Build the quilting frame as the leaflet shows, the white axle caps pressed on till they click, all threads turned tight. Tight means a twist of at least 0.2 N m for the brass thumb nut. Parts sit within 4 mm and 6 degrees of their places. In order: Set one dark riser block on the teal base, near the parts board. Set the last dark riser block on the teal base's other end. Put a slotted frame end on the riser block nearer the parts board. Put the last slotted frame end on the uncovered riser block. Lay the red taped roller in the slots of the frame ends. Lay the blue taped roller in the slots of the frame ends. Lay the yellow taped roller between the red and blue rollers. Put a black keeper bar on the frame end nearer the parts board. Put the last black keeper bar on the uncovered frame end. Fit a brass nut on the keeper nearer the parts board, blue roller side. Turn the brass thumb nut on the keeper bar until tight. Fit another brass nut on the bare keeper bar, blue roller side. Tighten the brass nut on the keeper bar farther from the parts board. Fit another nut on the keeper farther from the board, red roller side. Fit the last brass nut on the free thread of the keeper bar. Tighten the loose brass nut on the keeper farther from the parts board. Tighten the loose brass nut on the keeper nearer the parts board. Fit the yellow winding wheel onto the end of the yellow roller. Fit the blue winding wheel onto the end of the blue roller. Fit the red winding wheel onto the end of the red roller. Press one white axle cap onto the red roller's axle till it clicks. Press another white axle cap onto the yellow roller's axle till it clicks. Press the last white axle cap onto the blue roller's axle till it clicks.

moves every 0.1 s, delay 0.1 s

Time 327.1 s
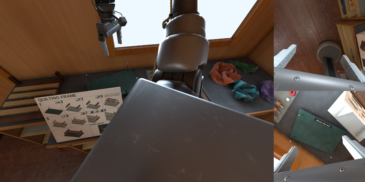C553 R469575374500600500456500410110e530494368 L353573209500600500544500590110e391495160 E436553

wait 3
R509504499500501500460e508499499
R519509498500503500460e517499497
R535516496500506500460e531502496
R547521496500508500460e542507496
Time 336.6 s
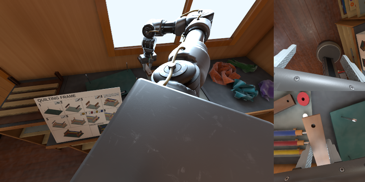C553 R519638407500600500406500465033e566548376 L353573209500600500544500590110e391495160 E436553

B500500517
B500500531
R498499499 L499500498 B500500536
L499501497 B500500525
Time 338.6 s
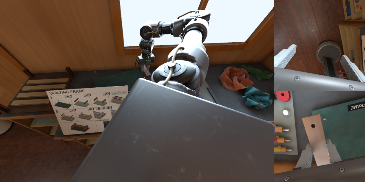C553 R514640405500600500406500466033e564549377 L353573209500600500544500590110e391495160 E436553

R487504494
R493501496
R498500498
R500502500
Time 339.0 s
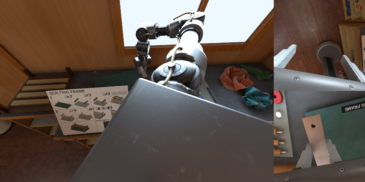C553 R509641403500600500406500466033e560551379 L353573209500600500544500590110e391495160 E436553

R501504500
R500506500
R500506500
hold
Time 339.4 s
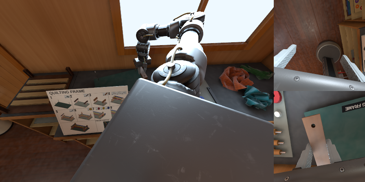C553 R509643403499600501406500466033e560551379 L353573209500600500544500590110e391495160 E436553

R500503500
hold
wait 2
R501500500498501499500
R502498501
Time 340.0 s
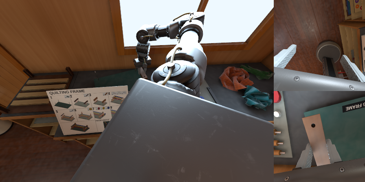C553 R509644403499600501406500466033e560551379 L353573209500600500544500590110e391495160 E436553

hold
R500500501
R499501500500499500500
R497501500500498500500
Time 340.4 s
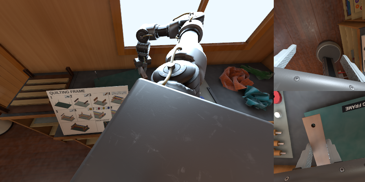C553 R510643403500600500406500467033e560551379 L353573209500600500544500590110e391495160 E436553

R497501499
R497501498
R500500498
R501500498
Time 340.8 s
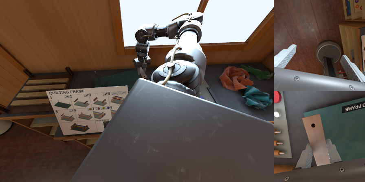C553 R509644403500600500406500466033e559552379 L353573209500600500544500590110e391495160 E436553

R503499498500501500500
R503500500
hold
R500500501500500500500
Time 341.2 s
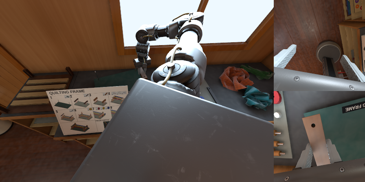C553 R509644402500600500406500466033e560552379 L353573209500600500544500590110e391495160 E436553

hold
hold
hold
R501502500501501503500
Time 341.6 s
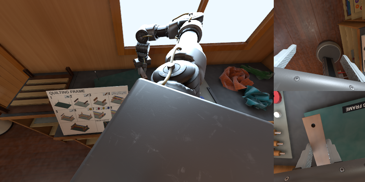C553 R509644403500600500406500466033e559552379 L353573209500600500544500590110e391495160 E436553

R502505500502502505500
R503509499
R503511499
R502508500
